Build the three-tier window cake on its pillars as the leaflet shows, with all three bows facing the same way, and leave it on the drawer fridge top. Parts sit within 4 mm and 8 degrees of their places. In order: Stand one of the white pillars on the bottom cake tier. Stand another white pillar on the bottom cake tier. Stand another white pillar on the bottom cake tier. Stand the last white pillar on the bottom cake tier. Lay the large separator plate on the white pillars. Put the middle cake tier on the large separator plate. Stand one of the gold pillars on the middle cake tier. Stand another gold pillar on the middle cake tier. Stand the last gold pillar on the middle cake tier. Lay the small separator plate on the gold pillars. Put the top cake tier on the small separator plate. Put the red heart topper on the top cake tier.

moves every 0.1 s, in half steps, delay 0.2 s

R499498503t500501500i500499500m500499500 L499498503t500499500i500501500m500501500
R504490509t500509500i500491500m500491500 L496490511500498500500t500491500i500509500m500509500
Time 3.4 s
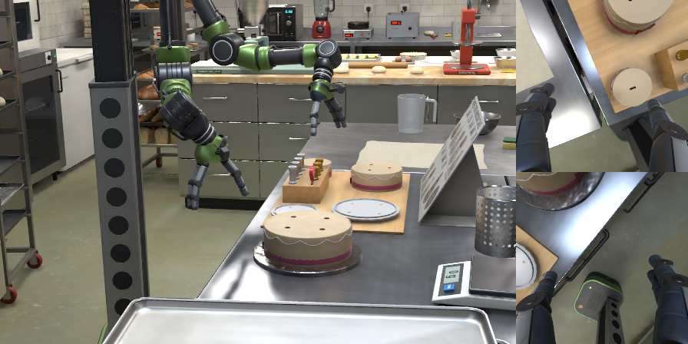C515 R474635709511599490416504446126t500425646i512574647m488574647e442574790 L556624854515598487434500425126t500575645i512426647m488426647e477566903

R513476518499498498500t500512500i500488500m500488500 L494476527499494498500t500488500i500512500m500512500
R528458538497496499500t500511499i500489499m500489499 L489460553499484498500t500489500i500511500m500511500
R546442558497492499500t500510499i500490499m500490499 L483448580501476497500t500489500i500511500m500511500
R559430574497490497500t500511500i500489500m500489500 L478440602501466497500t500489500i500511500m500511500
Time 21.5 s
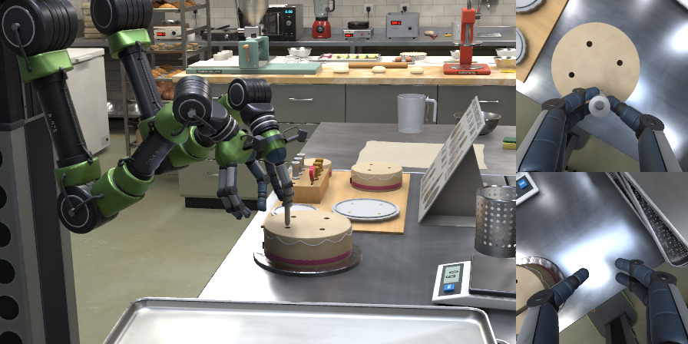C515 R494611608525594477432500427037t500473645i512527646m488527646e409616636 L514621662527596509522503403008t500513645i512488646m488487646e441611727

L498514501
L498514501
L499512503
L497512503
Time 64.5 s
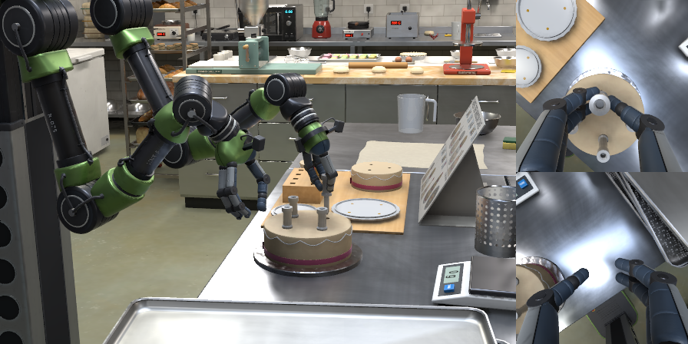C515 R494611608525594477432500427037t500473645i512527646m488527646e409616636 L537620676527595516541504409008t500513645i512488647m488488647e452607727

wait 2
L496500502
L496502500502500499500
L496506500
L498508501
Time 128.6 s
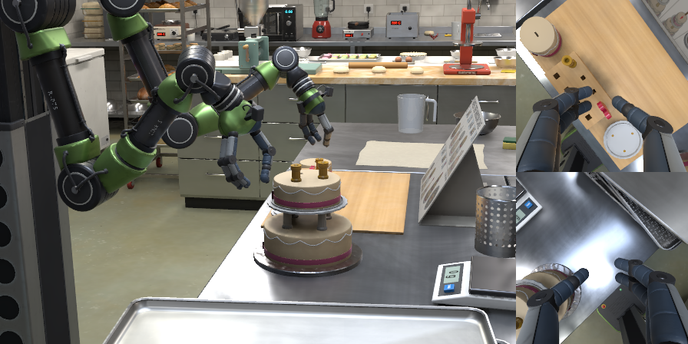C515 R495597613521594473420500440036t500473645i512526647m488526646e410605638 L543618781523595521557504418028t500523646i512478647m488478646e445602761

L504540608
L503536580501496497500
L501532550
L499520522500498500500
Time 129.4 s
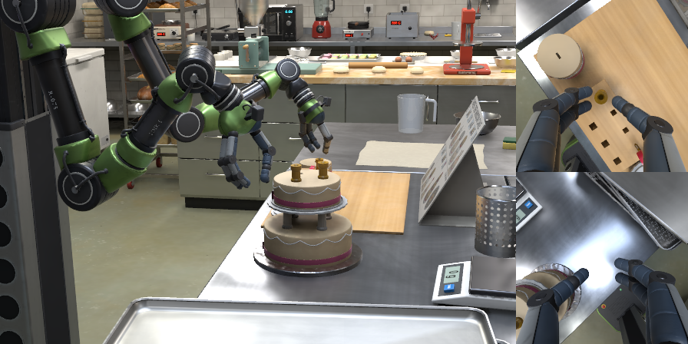C515 R495597613520594473420500440036t500473645i512526647m488526646e410605638 L545629806523595522561504421028t500523646i512478647m488478646e447600770

hold
hold
L498498496
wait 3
L497512497502500499500
L495528498
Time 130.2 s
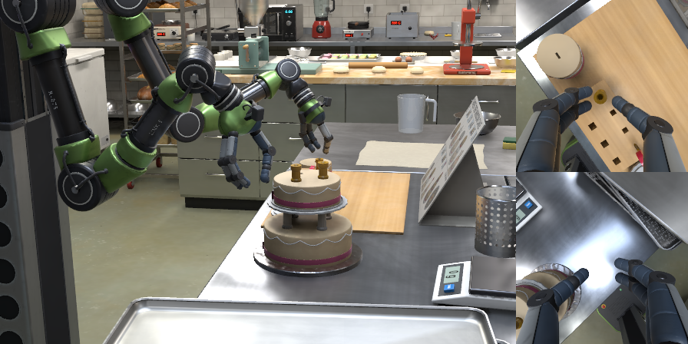C515 R495597613520594473420500440036t500473645i512526647m488526646e410605638 L545629806523595522561504421028t500523646i512478647m488478646e447600770

L495546498
L495554498
L496552500
L497542499
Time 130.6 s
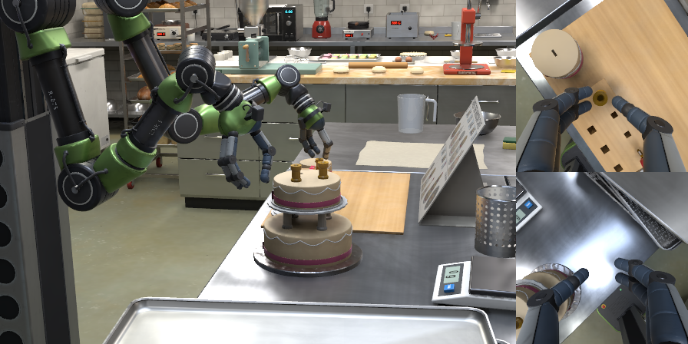C515 R495597613520594473420500440036t500473645i512526647m488526646e410605638 L545634805524594523561504421028t500523646i512478647m488478646e446600769

L497524499
hold
L497500499
Lt500495500i500505500m500504500
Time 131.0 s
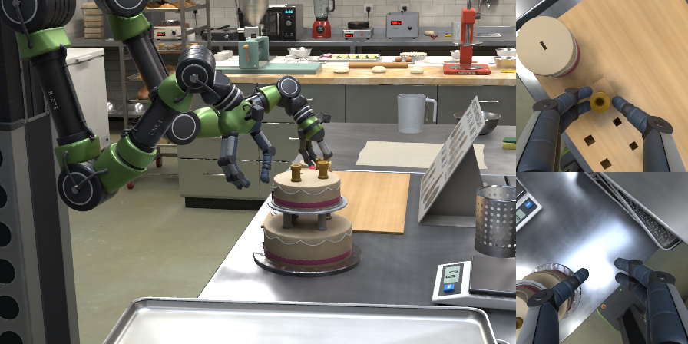C515 R495597613520594473420500440036t500473645i512526647m488526646e410605638 L545641805524594523561504421028t500523646i512478647m488478646e445601768

Li500506500m500505500
Lt500495500i500506499
Lt500495500i500506499m500505500
Lt500495500i500506500m500505500
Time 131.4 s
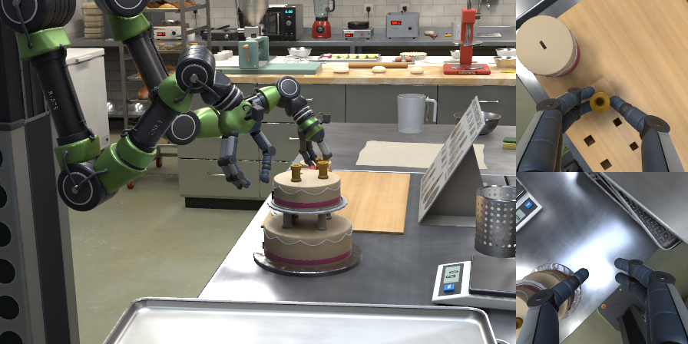C515 R495597613520594473420500440036t500473645i512526647m488526646e410605638 L545641805524594523561504421020t500519646i512482647m488482646e444601768

Lt500495500m500505500
Lt500499500i500500499m500505500
Li500500499m500505500
Lt500497499i500504499m500501500
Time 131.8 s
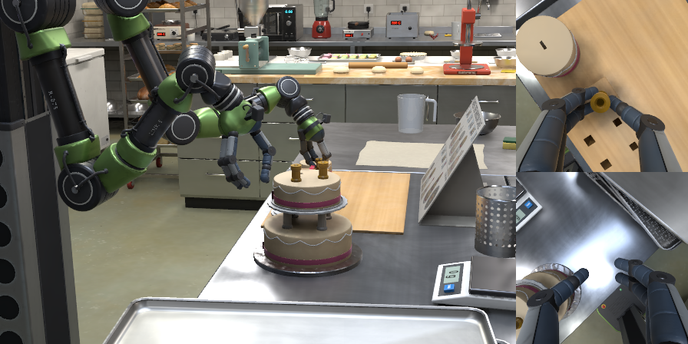C515 R495597613520594473420500440036t500473645i512526647m488526646e410605638 L545641805524594523561504421011t500515646i512487647m488487647e444601768

Lt500492497i500507498m500502498
Lt500490496i500507498m500504498
hold
Lt500492497i500507498
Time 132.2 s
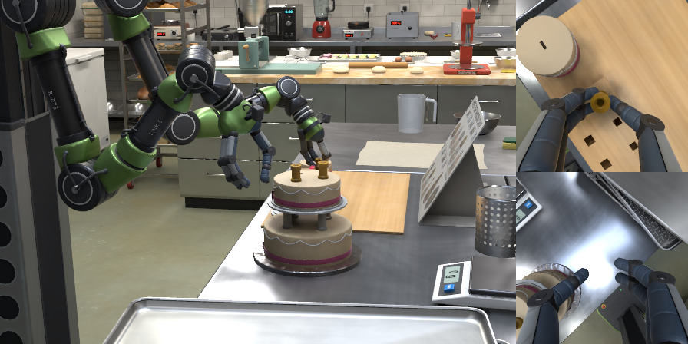C515 R495597613520594473420500440036t500473645i512526647m488526646e410605638 L545641805524594523561504421009t500514646i512487647m488488646e444601768

Lm500505498
hold
Li500508497
hold
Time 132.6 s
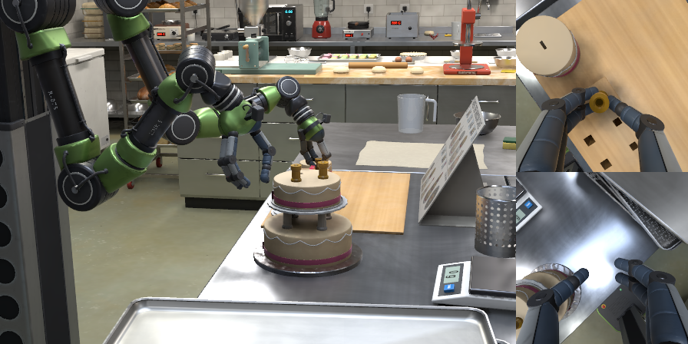C515 R495597613520594473420500440036t500473645i512526647m488526646e410605638 L545641805524594523561504421008t500513645i512487647m488488646e444601768

Lm500505498
L497494499t500492497
L497478499i500509497
L498456496t500491497
L497426488m500506498
L494404472500502500500
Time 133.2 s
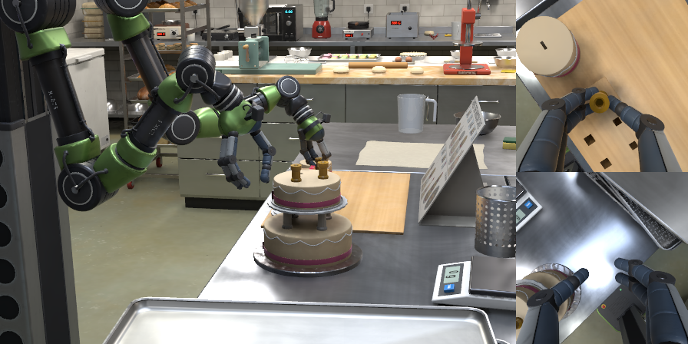C515 R495597613520594473420500440036t500473645i512526647m488526646e410605638 L544640805524594523561504421008t500513645i512487647m488488646e444601768

L488402440500504500500
L482414412501506502500t500491496
L477432390499506503500
L477442379499506503500i500510497
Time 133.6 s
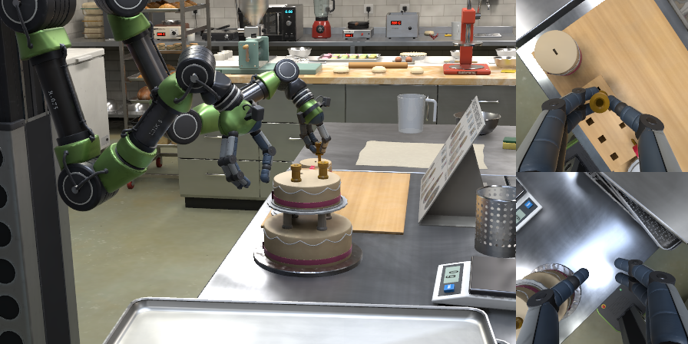C515 R495597613520594473420500440036t500473645i512526647m488526646e410605638 L544626801524594523560504420008t500513645i512487647m488489646e446601767

L475450375498508501500
L476454373498508501500
L476458373499508503500
L476460373497508503500
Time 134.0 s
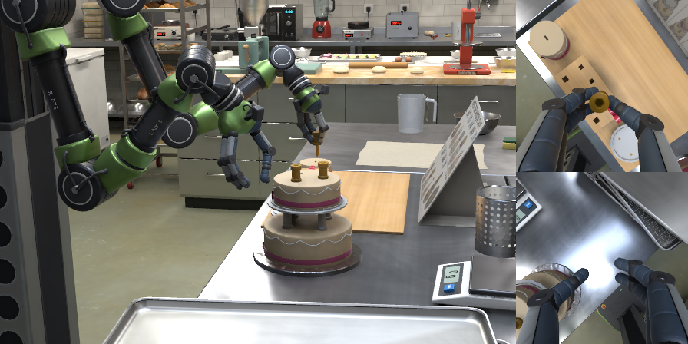C515 R495597613520594473420500440036t500473645i512526647m488526646e410605638 L540615781524595522557505418008t500513645i512487647m488489646e444602761

L475462371497510503500
L475466371496510502500
L475468371498510501500
L475470371498510501500
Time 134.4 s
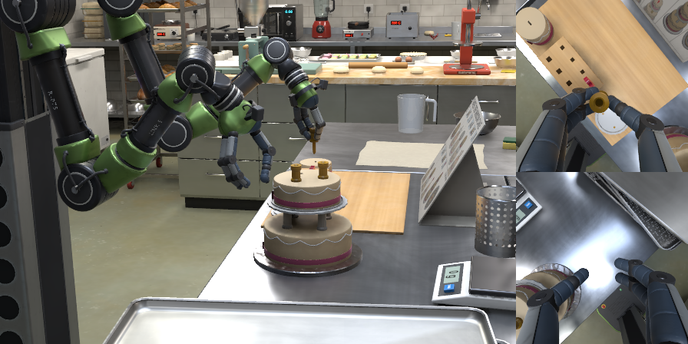C515 R495597613520594473420500440036t500473645i512526647m488526646e410605638 L536608758524595520552505415008t500513645i512487647m488489646e443603756

L475470371499510503500
L474470369499510503500
L474472369498510501500
L474474369496510502500
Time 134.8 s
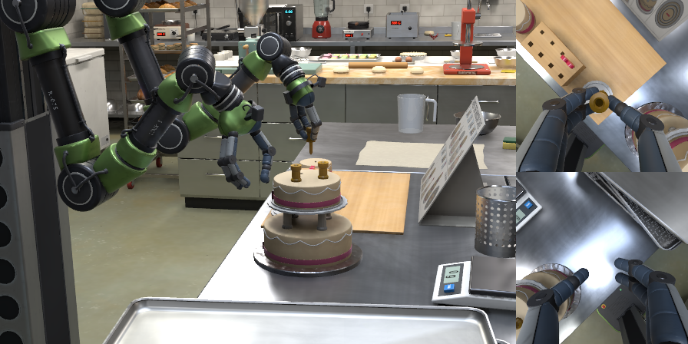C515 R495597613520594473420500440036t500473645i512526647m488526646e410605638 L532603736524595518547505412008t500513645i512487647m488489646e443603749

L474476369496510502500
L474476369499510503500
L474480369499508503500
L475482371498506501500
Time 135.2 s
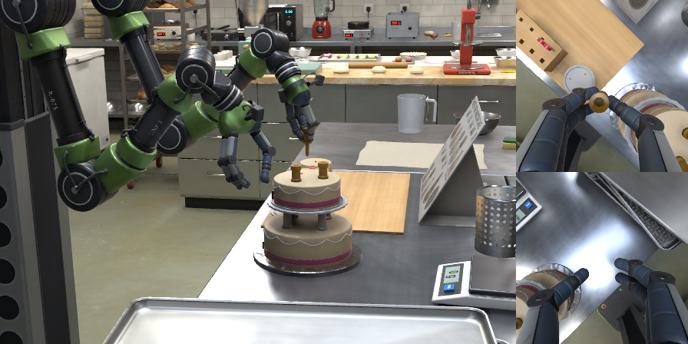C515 R495598613520594473420500440036t500473645i512526647m488526646e410605638 L528599713524596516542505409008t500513645i512487647m488489646e446601742

L475486375498506501500
L477490385498506501500
L481502414
L488514448
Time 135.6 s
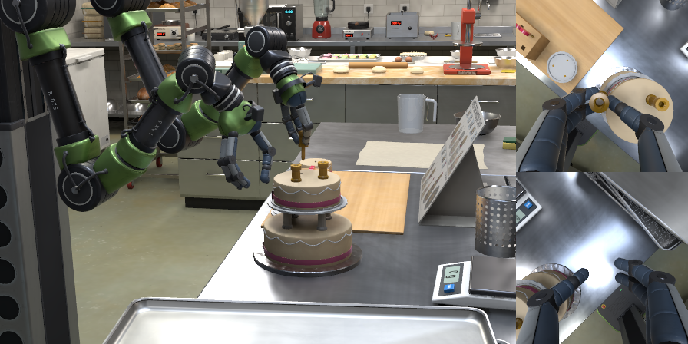C515 R495598613520594473420500440036t500473645i512526647m488526646e410605638 L524596690524596515538505408008t500513645i512487647m488489646e449598732

L493516479
L498510495
hold
hold
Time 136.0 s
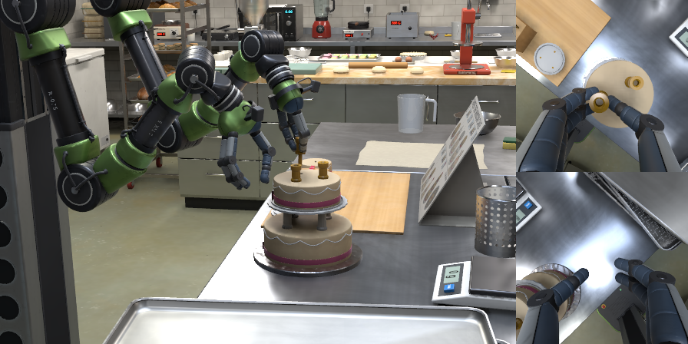C515 R495598613520594473420500440036t500473645i512526647m488526646e410605638 L522597678524596514536505407008t500513645i512487647m488489646e449597727

hold
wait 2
L498498505
hold
hold
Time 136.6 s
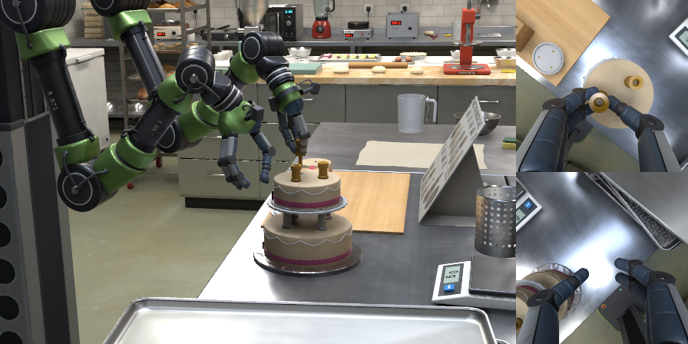C515 R495598613520594473420500440036t500473645i512526647m488526646e410605638 L522598678524596514536505407008t500513645i512487647m488489646e449597727

Lt500491497i500511496
L499500503
hold
hold
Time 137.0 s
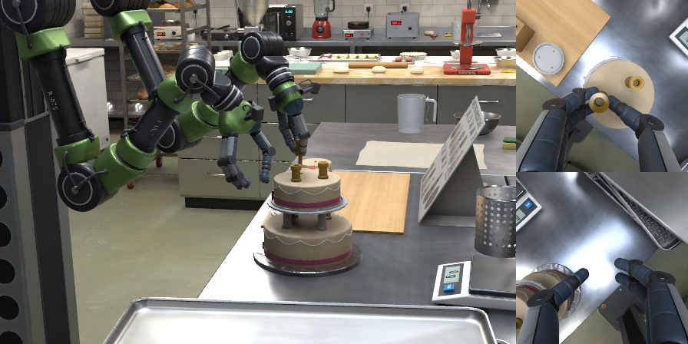C515 R495598613521594473420500440036t500473645i512526647m488526646e410605638 L522598678524596514536505407008t500513645i512487647m488489646e449597727

hold
L498500501503500497500
L497500499506500495500
L497502499508500494500
